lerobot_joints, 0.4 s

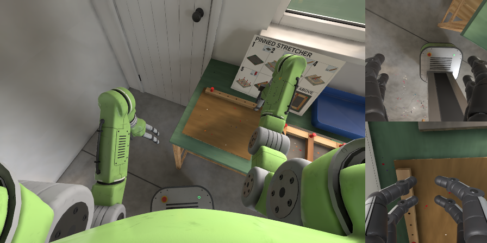R joints 26 11 45 54 123 143 -56, 522 -419 97, 0 -1 -100, -89 46 0, 27, tips 19 -21 147, 18 22 147, -18 22 146, -18 -22 147. L joints -7 -57 91 82 110 160 -153, 352 163 146, 0 0 -100, 0 -100 0, 126, tips 18 74 147, 18 -74 147, -18 -74 147, -18 74 147. Torso joints 676. Base. Camera 97 -4 745, 48 -2 -88, -5 -100 0
{"right_j1.pos": 26.5, "right_j2.pos": 11.5, "right_j3.pos": 45.4, "right_j4.pos": 53.7, "right_j5.pos": 123.3, "right_j6.pos": 143.1, "right_j7.pos": -55.6, "right_grip.pos": 21, "right_thumb_x.pos": 18.5, "right_thumb_y.pos": -21.4, "right_thumb_z.pos": 146.5, "right_index_x.pos": 18.4, "right_index_y.pos": 21.5, "right_index_z.pos": 146.6, "right_middle_x.pos": -18.4, "right_middle_y.pos": 21.6, "right_middle_z.pos": 146.5, "right_ring_x.pos": -18.4, "right_ring_y.pos": -21.8, "right_ring_z.pos": 146.8, "left_j1.pos": -7.1, "left_j2.pos": -56.8, "left_j3.pos": 91.4, "left_j4.pos": 82.3, "left_j5.pos": 109.8, "left_j6.pos": 159.5, "left_j7.pos": -153.1, "left_grip.pos": 100, "left_thumb_x.pos": 18.4, "left_thumb_y.pos": 74.0, "left_thumb_z.pos": 146.6, "left_index_x.pos": 18.4, "left_index_y.pos": -74.1, "left_index_z.pos": 146.5, "left_middle_x.pos": -18.4, "left_middle_y.pos": -74.1, "left_middle_z.pos": 146.5, "left_ring_x.pos": -18.4, "left_ring_y.pos": 74.1, "left_ring_z.pos": 146.5, "t1.pos": 676.1, "forward.pos": 0.0, "left.pos": 0.0, "turn_left.pos": 0.0}

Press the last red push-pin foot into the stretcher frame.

{"right_j1.pos": 15.9, "right_j2.pos": 21.0, "right_j3.pos": 36.5, "right_j4.pos": 51.2, "right_j5.pos": 126.6, "right_j6.pos": 139.1, "right_j7.pos": -42.0, "right_grip.pos": 21, "right_thumb_x.pos": 18.5, "right_thumb_y.pos": -21.1, "right_thumb_z.pos": 146.6, "right_index_x.pos": 18.4, "right_index_y.pos": 22.3, "right_index_z.pos": 146.7, "right_middle_x.pos": -18.4, "right_middle_y.pos": 22.2, "right_middle_z.pos": 146.9, "right_ring_x.pos": -18.4, "right_ring_y.pos": -21.8, "right_ring_z.pos": 147.2, "left_j1.pos": -7.0, "left_j2.pos": -56.9, "left_j3.pos": 91.4, "left_j4.pos": 82.4, "left_j5.pos": 109.8, "left_j6.pos": 159.5, "left_j7.pos": -153.1, "left_grip.pos": 100, "left_thumb_x.pos": 18.4, "left_thumb_y.pos": 74.0, "left_thumb_z.pos": 146.6, "left_index_x.pos": 18.4, "left_index_y.pos": -74.1, "left_index_z.pos": 146.5, "left_middle_x.pos": -18.4, "left_middle_y.pos": -74.1, "left_middle_z.pos": 146.5, "left_ring_x.pos": -18.4, "left_ring_y.pos": 74.1, "left_ring_z.pos": 146.5, "t1.pos": 676.1, "forward.pos": 0.0, "left.pos": 0.1, "turn_left.pos": 0.0}
